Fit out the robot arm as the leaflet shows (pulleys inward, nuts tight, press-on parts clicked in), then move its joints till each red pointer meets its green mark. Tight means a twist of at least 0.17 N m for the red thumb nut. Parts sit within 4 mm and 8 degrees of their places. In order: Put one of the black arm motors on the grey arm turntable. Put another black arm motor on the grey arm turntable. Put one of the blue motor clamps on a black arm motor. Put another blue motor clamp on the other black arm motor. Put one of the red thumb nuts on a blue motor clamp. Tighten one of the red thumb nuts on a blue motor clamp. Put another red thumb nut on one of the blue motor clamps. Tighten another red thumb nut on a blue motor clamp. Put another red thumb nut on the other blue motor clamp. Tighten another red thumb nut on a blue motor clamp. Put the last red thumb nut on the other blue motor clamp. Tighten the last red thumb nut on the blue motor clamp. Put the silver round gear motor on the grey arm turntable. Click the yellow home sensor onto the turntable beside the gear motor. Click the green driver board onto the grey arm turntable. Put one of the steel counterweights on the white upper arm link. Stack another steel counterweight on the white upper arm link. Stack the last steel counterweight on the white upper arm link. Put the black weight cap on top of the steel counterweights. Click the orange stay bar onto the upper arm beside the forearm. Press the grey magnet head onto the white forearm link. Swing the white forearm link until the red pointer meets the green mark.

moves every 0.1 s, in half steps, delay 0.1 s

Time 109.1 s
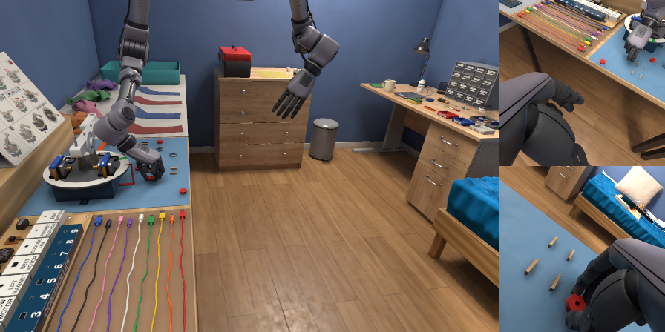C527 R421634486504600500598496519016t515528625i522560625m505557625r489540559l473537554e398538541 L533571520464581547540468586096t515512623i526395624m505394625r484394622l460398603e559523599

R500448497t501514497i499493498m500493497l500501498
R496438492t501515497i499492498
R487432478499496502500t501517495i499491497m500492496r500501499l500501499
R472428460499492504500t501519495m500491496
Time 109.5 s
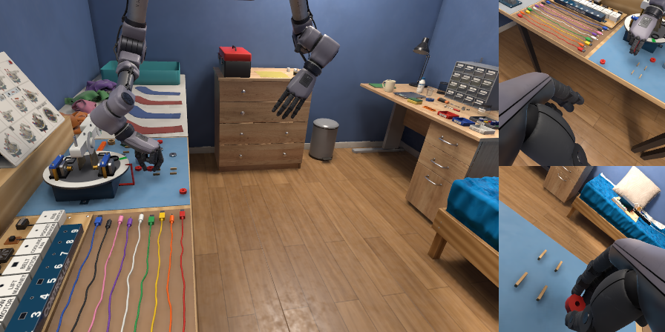C527 R420622484504600500598496519016t515527625i522560625m505557626r488541557l473538552e394537546 L533571520464581547540468586096t515512623i526395624m505394625r484394622l460398603e559523599

R459430445499488504500t502520494i499490497r500502499l500501499
R446436435499482502500l500501499
R440444436500474500500l500501499
R434446434500464500500t501517495i499491496m500492496
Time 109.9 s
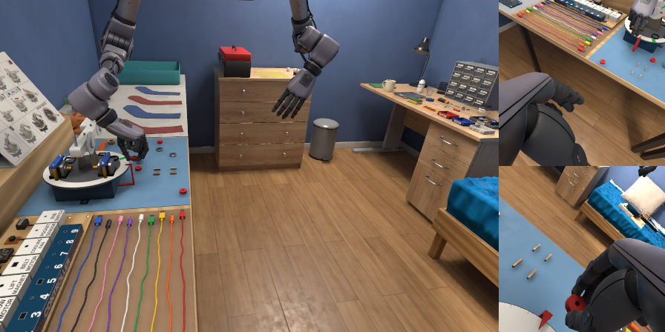C527 R410607472501600499595499531016t515528625i522560626m505557626r488543556l472540551e384534539 L533571520464581547540468586096t515512623i526395624m505394625r484394622l460398603e559523599

R433454439501458498500t501519495i499490496m500491496
R435464440505456496500t501520494
R448484452505462496500
R470508470503476500500
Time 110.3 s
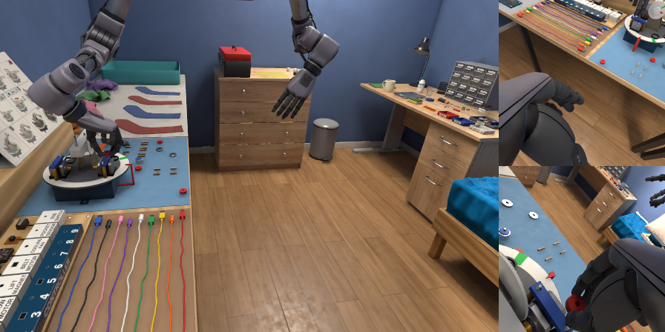C527 R396598459504600501581497558016t515528625i522560625m505557626r488543556l472540551e379530520 L533571520464581547540468586096t515512623i526395624m505394625r484394622l460398603e559523599

R487518488502488501500
R498512496
Rt502517495i499492497m500492496
Rt501514497i499493498m500493497
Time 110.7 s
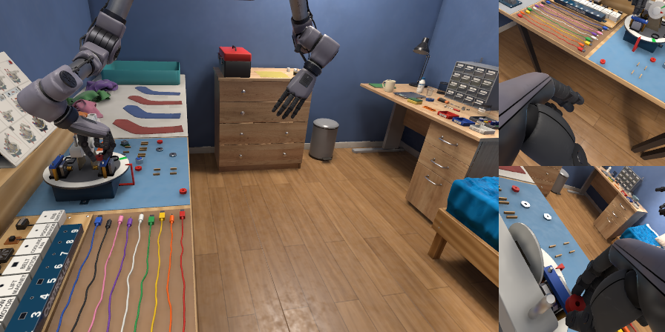C527 R393600456504600502576496565016t515528625i522560625m505557626r488543556l472540551e383530512 L533571520464581547540468586096t515512623i526395624m505394625r484394622l460398603e559523599

hold
Rt501514496
R502500501t501515496
R507500500500498500500
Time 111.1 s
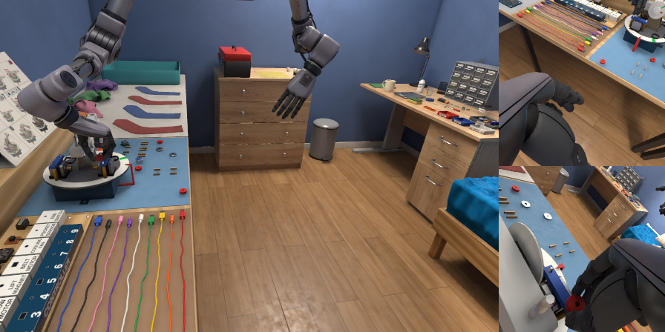C527 R393600456503600502576496565016t515527625i522560625m505557626r488543556l472540551e383530512 L533571520464581547540468586096t515512623i526395624m505394625r484394622l460398603e559523599

R511500498502498501500
R510500497
hold
R499500502
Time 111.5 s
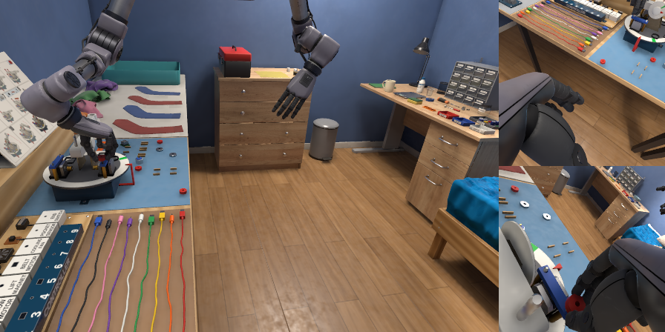C527 R395600456503600503576496565016t515528625i522560625m505557626r488543556l472540551e385531512 L533571520464581547540468586096t515512623i526395624m505394625r484394622l460398603e559523599

hold
hold
R499502502
R497504500
R497506500
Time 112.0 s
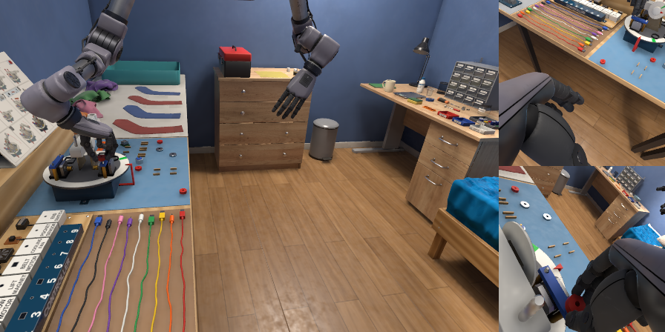C527 R395601456503600503576496565016t515528625i522560625m505557626r488543556l472540551e385531512 L533571520464581547540468586096t515512623i526395624m505394625r484394622l460398603e559523599

R500506500
R502506501
R500506500i499492497
Rt502517496i499491497m500492497
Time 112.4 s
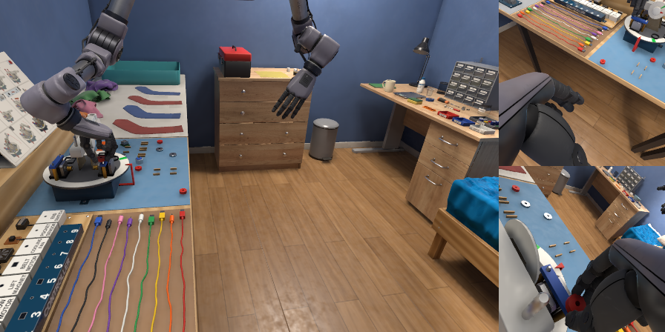C527 R394601456503600503576496565016t515528625i522560625m505557625r488543556l472540551e385531511 L533571520464581547540468586096t515512623i526395624m505394625r484394622l460398603e559523599

Rt502519494i499490496m500491496
Rt502520494
hold
R502504501499502502500t502522493i499488496m500490495
